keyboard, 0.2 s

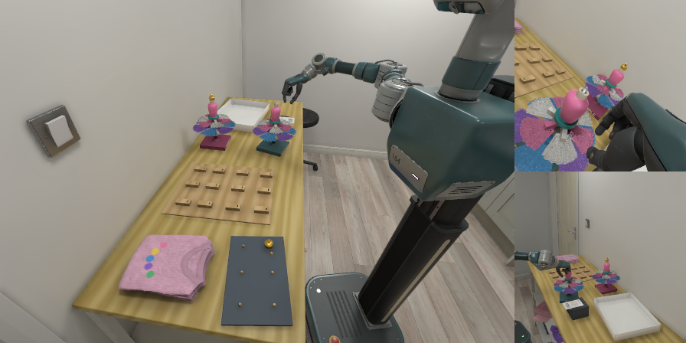R 162 403 1125, -23 96 -16, -95 -26 -18, 9, tips 15 30 124, 15 63 125, 7 43 75, -10 40 66, -21 39 60. Base. Camera 634, 1 60 80, 100 -2 0

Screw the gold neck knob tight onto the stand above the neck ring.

> a30 r29 s23 k1 q3 l8
